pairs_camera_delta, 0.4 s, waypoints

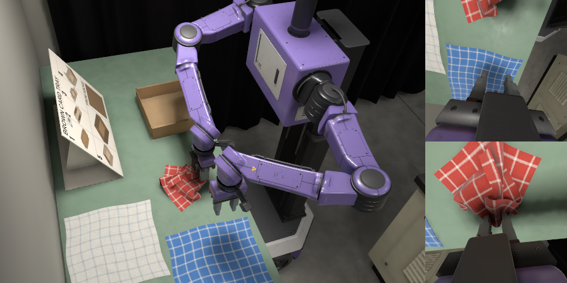R -36 108 1430, -7 66 75, -38 -71 59, 26. L 36 194 1233, -6 65 76, 94 -21 26, 40. Base. Camera 1185, 7 -65 -75

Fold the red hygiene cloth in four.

R: position x=+2 y=-3 z=+0 rotation rx=+0.0 ry=-0.9 rz=-0.9 | L: position x=+0 y=+0 z=+0 | base forward=+0 left=+0 turn_left=+0.0
